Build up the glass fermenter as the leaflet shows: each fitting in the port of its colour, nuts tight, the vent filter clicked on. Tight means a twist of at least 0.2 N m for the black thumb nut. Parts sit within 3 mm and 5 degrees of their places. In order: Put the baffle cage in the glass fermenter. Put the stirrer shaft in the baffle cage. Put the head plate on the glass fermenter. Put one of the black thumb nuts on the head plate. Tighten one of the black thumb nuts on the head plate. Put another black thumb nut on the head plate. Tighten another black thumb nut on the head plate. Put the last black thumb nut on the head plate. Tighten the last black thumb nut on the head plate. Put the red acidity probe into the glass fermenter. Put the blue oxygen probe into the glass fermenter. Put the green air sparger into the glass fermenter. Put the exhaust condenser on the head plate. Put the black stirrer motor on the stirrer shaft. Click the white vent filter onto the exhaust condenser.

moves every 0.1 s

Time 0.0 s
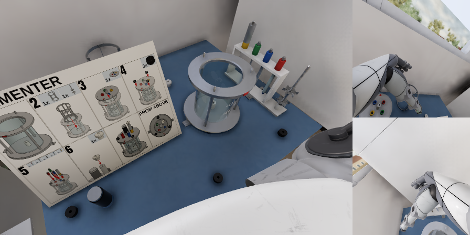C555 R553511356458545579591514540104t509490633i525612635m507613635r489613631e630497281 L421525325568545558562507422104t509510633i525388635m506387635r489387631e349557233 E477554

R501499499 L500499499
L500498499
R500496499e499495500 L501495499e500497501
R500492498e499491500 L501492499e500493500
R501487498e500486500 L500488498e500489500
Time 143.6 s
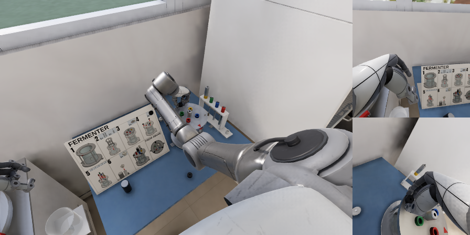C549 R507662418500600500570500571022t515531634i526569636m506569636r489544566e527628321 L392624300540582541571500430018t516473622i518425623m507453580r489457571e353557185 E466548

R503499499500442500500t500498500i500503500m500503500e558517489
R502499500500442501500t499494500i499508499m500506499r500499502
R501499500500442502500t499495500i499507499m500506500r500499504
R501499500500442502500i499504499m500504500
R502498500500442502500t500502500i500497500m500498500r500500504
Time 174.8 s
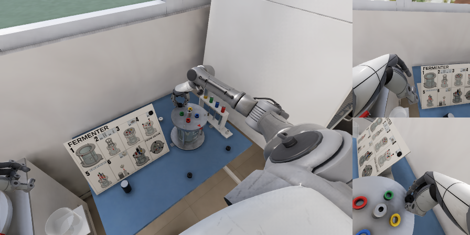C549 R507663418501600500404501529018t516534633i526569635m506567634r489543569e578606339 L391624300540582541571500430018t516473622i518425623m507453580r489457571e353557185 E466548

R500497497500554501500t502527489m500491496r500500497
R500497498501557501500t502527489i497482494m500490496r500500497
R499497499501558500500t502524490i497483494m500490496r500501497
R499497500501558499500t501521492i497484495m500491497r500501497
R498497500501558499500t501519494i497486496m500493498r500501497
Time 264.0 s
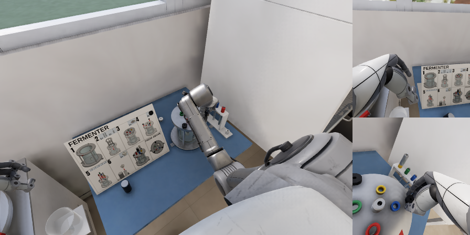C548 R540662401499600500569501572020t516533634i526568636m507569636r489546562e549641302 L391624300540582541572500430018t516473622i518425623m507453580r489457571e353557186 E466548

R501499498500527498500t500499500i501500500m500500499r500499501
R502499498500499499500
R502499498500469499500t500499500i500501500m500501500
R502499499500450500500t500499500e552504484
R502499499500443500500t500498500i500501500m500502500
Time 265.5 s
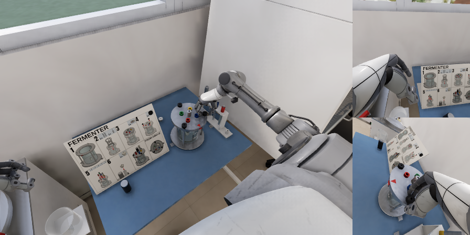C548 R540663401502600500400502497031t515527634i526574635m507574636r489543571e598610322 L391624300539582541572500430018t516473622i518425623m507453580r489457571e352557186 E466548

R500497500499442501500t501505500i500495500
R500496500499443501500t501505500i500495500m500495500
R500496499499454501500t500503499i500499500m500498499
R500497498499473500500t501514496i499494498m499493497r500500498
R501497498499489500500t502524491i498489496m499488494r500500497
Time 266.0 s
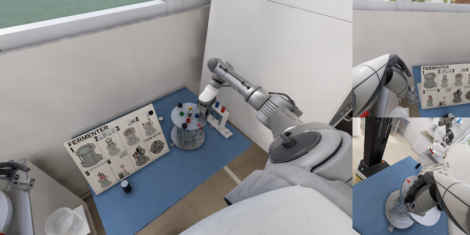C549 R540662401500600500428500430020t516533634i525570635m507569635r489543570e584600340 L391624300540582541571500430018t516473622i518425623m507453580r489457571e353557185 E466548

Rt502520493i499490497m499490496r500500497
Rt501518494i499492498m500491496r500500497
Rt501522492i499490497m500489495r500500497
Rt502524491i498489496m500487494r500500497
R500498498501512499500t502524491r500500497
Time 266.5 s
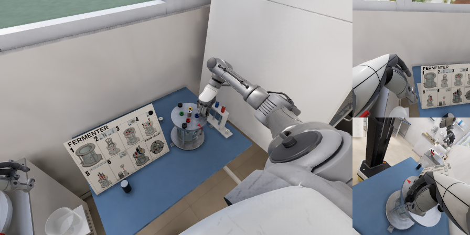C549 R540663401500600500428500430018t516534633i526569635m506568635r489544565e583600341 L391624300540582541572500430018t516473622i518425623m507453580r489457571e353557185 E466548

R500498498501534499500t502525491i498487496m500486495r500501497
R501497498500551500500t502524491i498488496m500487495r500501497e534520464
R502497497500557501500t501524492i498488497r500501497
R501498498501558501500t501522492i498490497m499488495
R500498498501558501500t501520494m499489496r500501498e523526454
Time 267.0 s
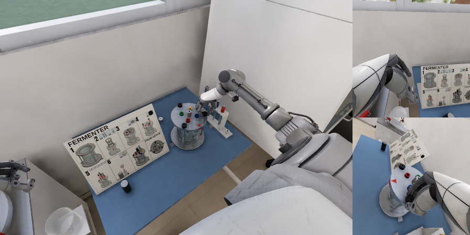C549 R540663401501600499401502512018t516534633i526569635m507569635r489545561e598609324 L391624300540582541571500430018t516473622i518425623m507453580r489457571e352557185 E466548

R500498498501557501500t500517494i498491497m500490496r499502499e510531455
R500498498501557500500t500515496i499492498m500491497
R500498498502558500500t500513496i499493498m500492497e478543461
R499498498502558500500t499512496
R500498498501558500500t499512496
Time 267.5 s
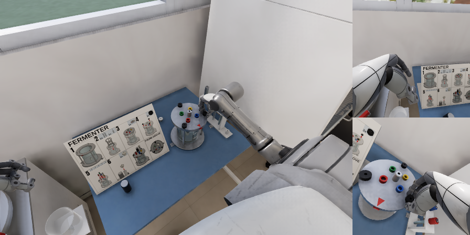C548 R540663401500600499457501590019t516534634i526569635m507569635r488547560e593627304 L391624300540582541571500430018t516473622i518425623m507453580r489457571e352557186 E466548

R500498499501558499500t499511497i499494498m500493497
R500498499501558499500t499512496i499493498
R499498499501558499500t499513496m500492497
R500498499500558499500t500514496i498493498
R500498499500558498500t500515495i498493498
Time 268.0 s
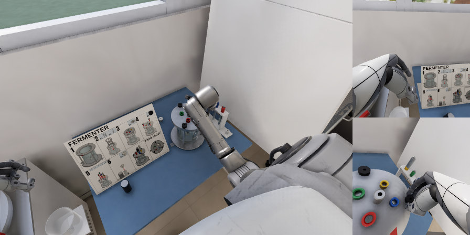C548 R540663401498600499554502584019t516533634i526569635m507568635r488547560e561640301 L391624300540582541572500430018t516473622i518425623m507453580r489457571e353557186 E466548

R500498499500547498500t500508498i499496499m500496499
R500498499500527498500t500501500i501500500m500501500
R501498499500499499500t500499500i501501500
R502498499500470499500i500501500m500501500e533502491
R502498499500450500500t500499500i500501500
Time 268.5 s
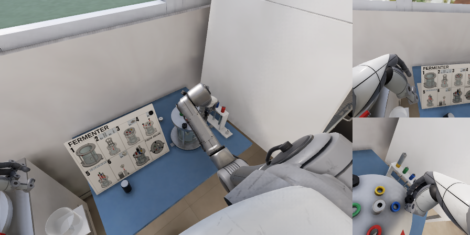C548 R540662401501600499559500581022t515531634i527570635m507570636r488547560e553640304 L392624300540582541571500430018t516473622i518425623m507453580r489457571e353557185 E466548

R502499499500443500500t500499500i500502500m500501500
R502499500500442501500t499495500i500505500m500505500
R501499500500442502500i499506500m500506500r500498505e569479500
R501499500500442502500i499504500r501497507
R501499499500442502500t500498500i499501500m500502500r501497507
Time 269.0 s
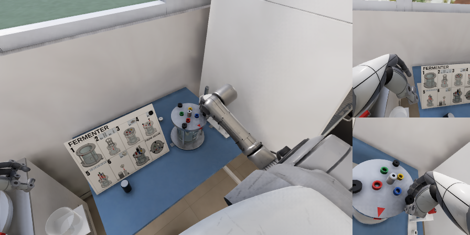C548 R539663401503600499463502593033t515527634i526577635m507576636r489544566e585633302 L391624300540582541571500430018t516473622i518425623m507453580r489457571e352557186 E466548

R502498499500442503500r500499506
R502497499500443503500i500499500r500500504e538454533
R501497500500443503500r500500503
R500497500499442502500e502463545
R500497501499443502500t500503500i500498500m500496499
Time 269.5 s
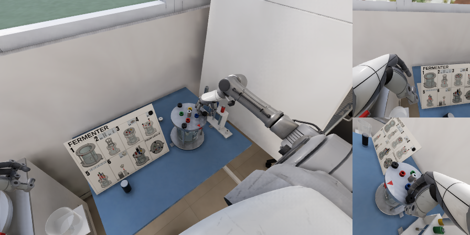C548 R540663401502600500404502527034t515526634i526576635m507576636r489543571e601611318 L391624300540582541572500430018t516473622i518425623m507453580r489457571e352557186 E466548

R499497500499442502500t501504500i500496500m500494499
R499497500499443501500t501504500i500496500
R499497499499442501500t501504500i500496500m500496500
R499496499499454500500i500496500m500501500
R499497499499473500500t500499500i500501500m500501500
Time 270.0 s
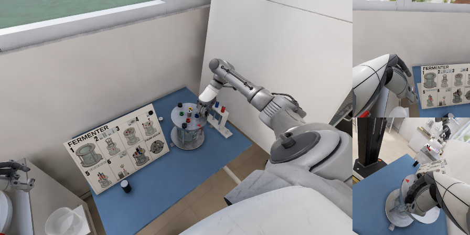C549 R540662401500600501426501433023t515531634i526570635m507571635r489543571e586600339 L391624300540582541572500430018t516473622i518425623m507453580r489457571e353557185 E466548

R500498498499489500500t501509497i499496498m500495498r500500499
R501498498t502524491i498489496m499488495r500500497
Rt503532487i498484495m499484494
Rt503532486i498485495m499484493r500500497
Rt503533486i498484495m499483493r500500497
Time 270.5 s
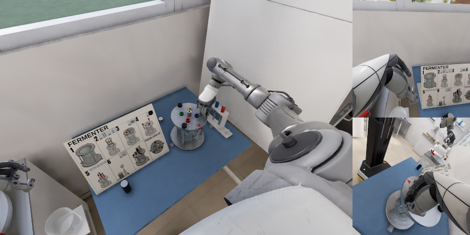C549 R540662401500600500429500429017t516535633i526568634m506569634r489543568e583599341 L391624300540582541572500430018t516473622i518425623m507453580r489457571e352557185 E466548

Rt503532486r500500497
Rt503531487i497485495m500485493r500500497
Rt502528489i497487496m501487495r500501497
R499498498t502524491i498489497m501489496r500501497
Rt501521492i499490497m500490496r500501497
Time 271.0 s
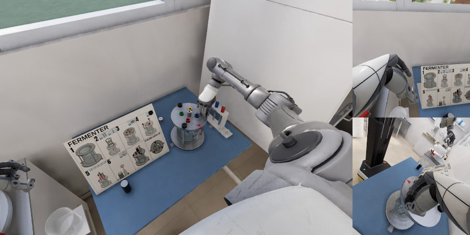C549 R540662401500600500429500429018t516534633i525568635m507568635r489544563e583599341 L391624300540582541571500430018t516473622i518425623m507453580r489457571e352557185 E466548

Rt501519494i499492498m499491497
Rt500517495i499493498m499492497r500501498
R500498498500504499500t500515496i499494498m500493497
R500498499500523499500t500514496r500502499
R500498498500543500500t500514496i499495499m500494498
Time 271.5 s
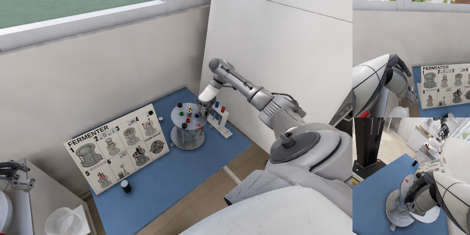C549 R540662401501600500416501446019t516533634i526568635m507568635r489546560e586600339 L391624300540582541571500430018t516473622i518425623m507453580r489457571e353557185 E466548

R501498498501554501500t500514496
R501498498501557501500t500515495i498494498m500493497
R500499498501558500500t500515495m500493497e528523455
R500499498501557500500t500515496i499492498m500491497
R500498498501557501500t500516495i499491498e505533456
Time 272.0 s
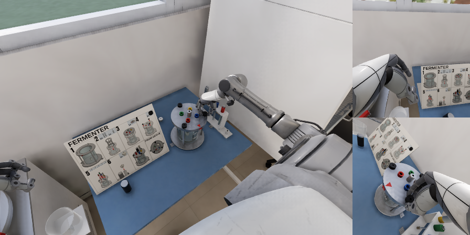C548 R540662401501600499409502541019t516534634i526568635m507569635r489547560e602610318 L391624300540582541571500430018t516473622i518425623m507453580r489457571e352557186 E466548

R500498498502557501500t501519494i499490497m500489496
R500499499502558500500t500518494i498491497m500490496e470547464
R499499499501558499500t500516496i498492498m499491497
R499498499501558499500t500514496i498494498m499492497
R500499499501558498500t500513496m499493497
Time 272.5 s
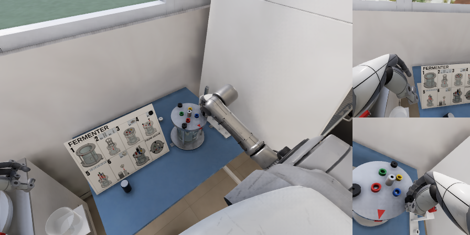C548 R539662401499600499487501599019t516533634i525568635m506568635r489547560e588632302 L391624300540582541572500430018t516473622i518425623m507453580r489457571e352557186 E466548

R500499499500558498500t500511497i499495499m500494498
R500499499500558498500t499509497i499496499m500495498
R500499499500558498500t499509498
R500499499500554498500t499507498i500497499m500496499
R500499498499537498500t500503500i500499500m500499500e459496518
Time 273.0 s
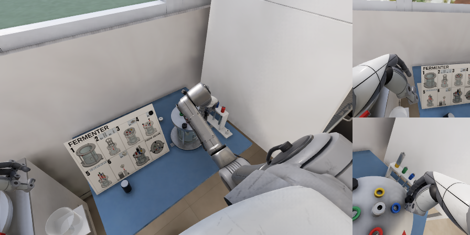C548 R539662401498600500569501572020t516532634i525568635m507568635r489547560e554640304 L391624300540582541572500430018t516473622i518425623m507453580r489457571e353557186 E466548

R500498498499514498500t500501500i500501500m500501500
R501499498499483498500t500499500
R502499499500458499500i500501500m500500499
R502499498500445500500t500499500i500501500m500501500e561498485
R502499499500443501500t500497500i500503500m500503500
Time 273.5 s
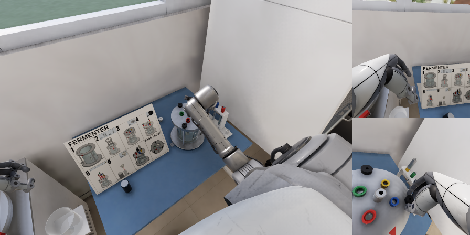C548 R539662401501600499532500595024t515531634i526571636m507571635r489547560e565639302 L391624300540582541571500430018t516473622i518425623m507453580r489457571e353557186 E466548

R502500499500442501500t499495500i500506500m500506500r500499503
R501499500500442501500r500499506
R501499499500442502500i500503500m500503500r500499506
R501498499500442502500r500499506
R501498499500442502500r500498505
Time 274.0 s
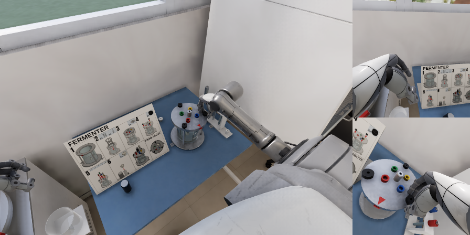C548 R539662401502600500436502577034t515526634i526576636m507576635r489545568e596624306 L391624300540582541571500430018t516473622i518425623m507453580r489457571e352557186 E466548

R502498500500443502500r500498504e529450538
R501497501499443502500
R500497501499442502500t500503500i500497500m500498500r500500501e491466546
R500497501499442502500t501506500i500494500m500495500r500500501
R499497499499442502500m500495500
